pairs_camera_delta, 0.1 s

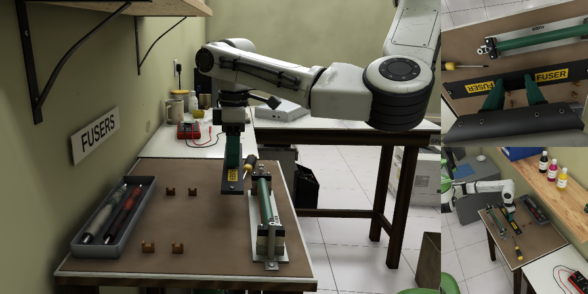R 28 23 843, -1 95 31, -4 31 -95, 43. Base. Camera 398, 0 -95 -31

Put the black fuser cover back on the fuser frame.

position x=+22 y=+12 z=-40 rotation rx=-0.1 ry=+0.0 rz=-0.2 grip=-10 | base forward=+0 left=+0 turn_left=+0.0
